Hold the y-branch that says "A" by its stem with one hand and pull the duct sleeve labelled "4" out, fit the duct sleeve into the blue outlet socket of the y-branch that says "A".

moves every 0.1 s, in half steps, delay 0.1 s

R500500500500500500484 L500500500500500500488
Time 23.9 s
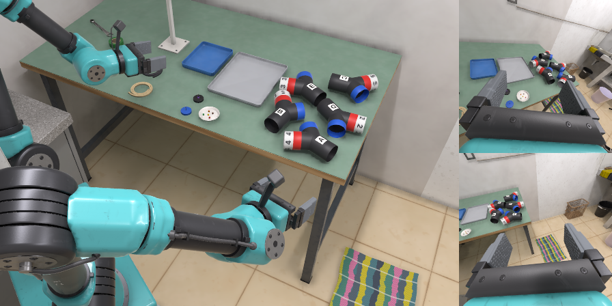C547 R526692395567526569573491432094 L441699532585516550552492415094

R508508516498496501500 L508500499501502502500
R521518543494492500500 L518500498499506503500
R534530569489488499500 L531502498498508505500
R540536586487484498500 L537502498498510507500
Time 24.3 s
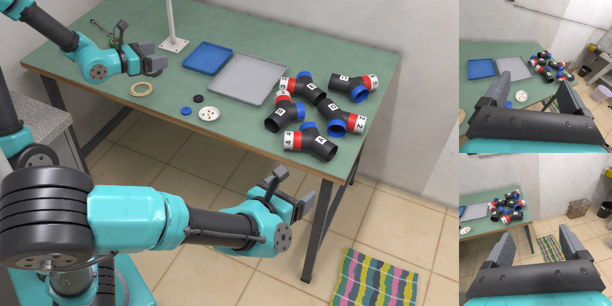C547 R529695401565528571576488436078 L444699532586517548550492413082

R544540591487482498500 L543502496499512509500
R542540591485482499500 L543502496499512509500
R542542591485480499500 L543502496498512507500
R543544593485480499500 L546502497498514507500
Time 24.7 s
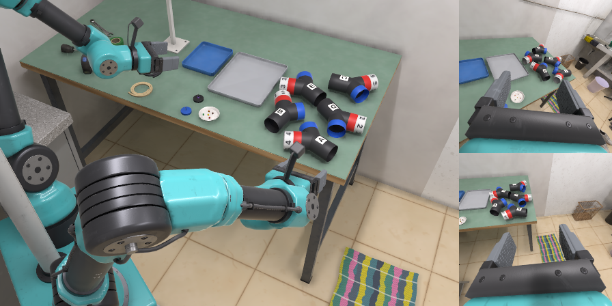C547 R538704421555536576584481448078 L453700531589523540542494410082

R542544591482480498500 L547502496499514509500
R542544591482478498500 L547500496499514509500
R541544589482478498500 L549502496499516509500
R541546587482478498500 L551502495497516510500
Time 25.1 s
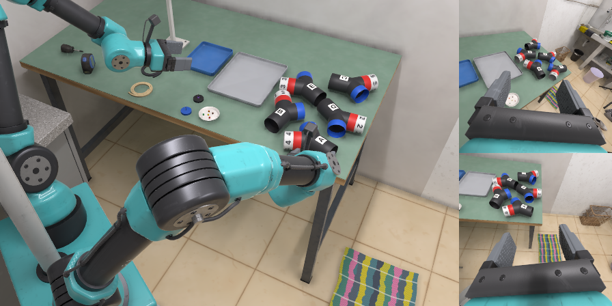C547 R548714441542545579591475466078 L464700530591529530533496406082

R539546588480478498500 L553502494497514510500
R540548590478476499500 L558502495498516511500
R536546587478474499500 L559502494498518511500
R538550586478474499500 L564500495498518511500
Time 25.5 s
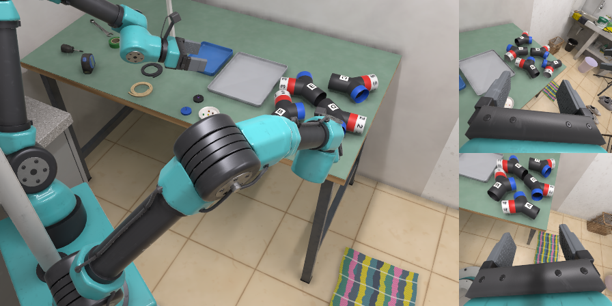C547 R558725463526558577595470491078 L478701528591538516519496402082

R534548579478474497500 L562502496498518511500
R528546569480476496500 L558502497499516509500
R524544564480476498500 L556500496499516509500
R521542556480476498500 L555500494498516511500
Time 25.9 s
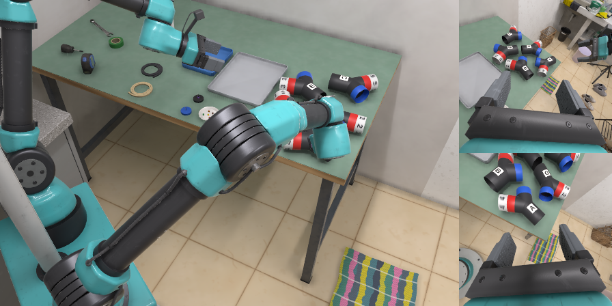C547 R564735477514568572594469511078 L489701527590544505508496400082

R520542552480476496500 L559500494498514511500
R519542548478474497500 L561500494498516511500
R517546549476472498500 L564502495498518511500
R514544546476472498500 L566502494498518511500
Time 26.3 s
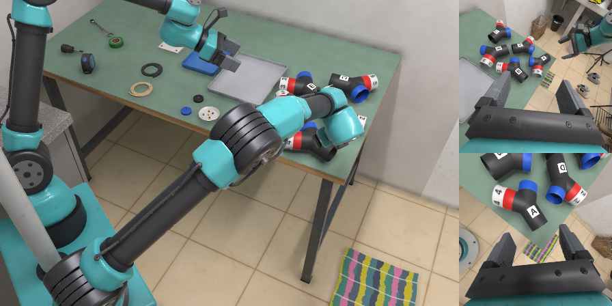C547 R568744489501579561589471535078 L502701526585551492495494400082

R509542537478472497500 L563502493498518511500
R506542530478472497500 L563502493498518513500
R502540525476472498500 L564502495498518511500
R500532517480474498500 L555502494499516509500
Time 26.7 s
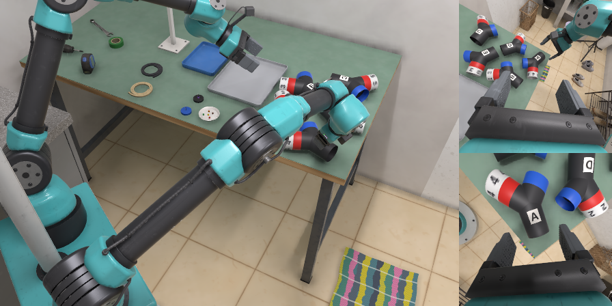C547 R570753496491589545579478558078 L517702524578559480482491402082

R498526511485478499500 L546504497499514509500
R499516504489488499500 L527500497
L508500499
hold
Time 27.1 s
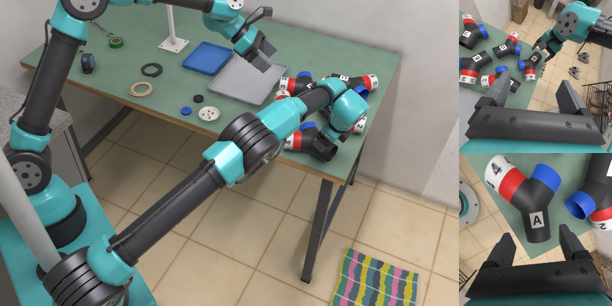C547 R570758499486593534570485570078 L524702523573563473474489404082

hold
R500516506
R498536513502500499500
R496550518
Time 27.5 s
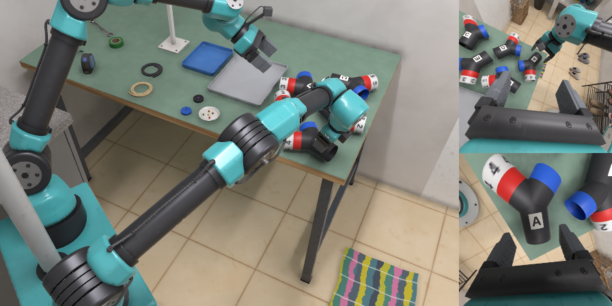C547 R570760500486593535570485569078 L525702523573562473474489404082

R494554519
R494550519
R494538515
R498528511
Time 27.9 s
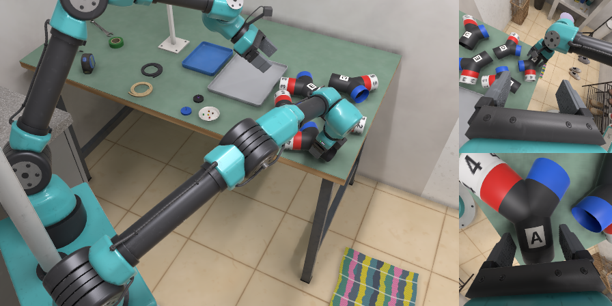C547 R569771503486593535570484569078 L524702523573562473474489404082

R498520507
R499510503
hold
hold
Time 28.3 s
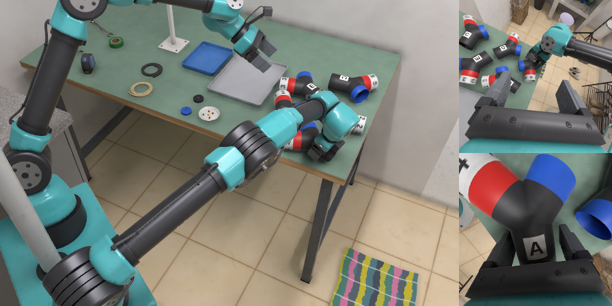C547 R568774505487593535570484569078 L524702523573562473474489404082

hold
R500500500500502500460
R500500500500500500460
R500500500500500500460
R500502500500500500460
R500502500500500500490
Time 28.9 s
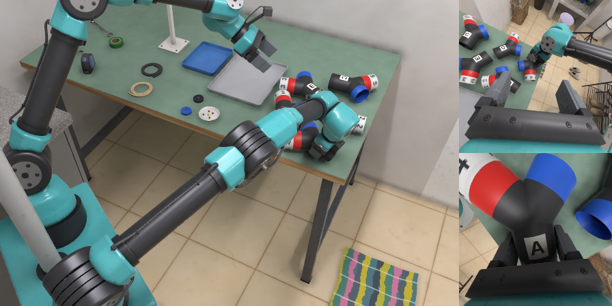C547 R568774505487593535571484569061 L524702523573562473474489404082

R500502500500500500490
R500492500500500500490 L502502499
R500476500
R498454501503502501500 L504506499
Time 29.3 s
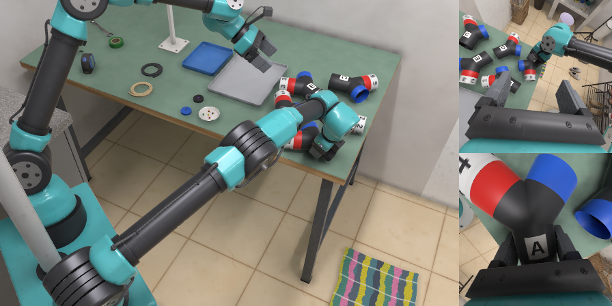C547 R568773505487593535571484569061 L525703523573562473474489404082

R496436501505504507500 L508512497
R494432500511508513500 L511518496500502500500
R492442501517512519500 L511518496
R492454501521514524500 L511516496
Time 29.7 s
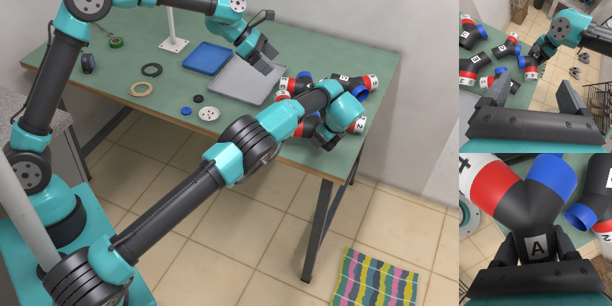C547 R567760505483590541575485565061 L527705523573562473473489404082

R490462501522516526500 L511514496
R489466499524516526500 L511514494
R488470502524516526500 L511516494
R486470503524516526500 L513516495
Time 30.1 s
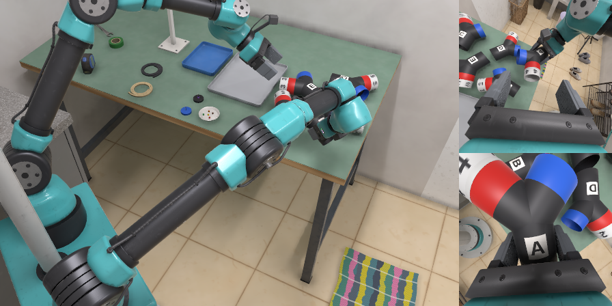C547 R565752505473577558584490553061 L529709522573562473473489404082

R484470503522516526500 L515514495
R484470503522516526500 L517516494
R483470506524516526500 L517518494
R482472504521516524500 L519520493
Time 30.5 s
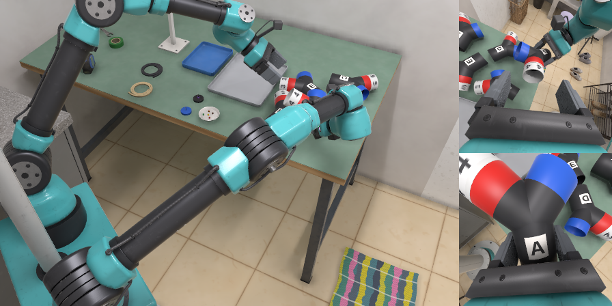C547 R561745507468558575592500539061 L533713520573562473473489404082

R484474503517512519500 L518516492
R489482504513508513500 L514514493
R494490500506504506500 L508506497
hold
